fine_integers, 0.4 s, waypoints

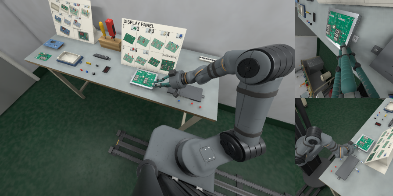R 410 278 42, 1 77 -64, 87 -33 -38, 19. Base. Camera 0 190 635, 44 16 -88, 33 -94 0
40982,27759,4203,-20214,-11629,-5533,1861,0,0,0

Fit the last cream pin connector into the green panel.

41053,27789,3442,-20216,-11628,-5531,1465,-1,4,0
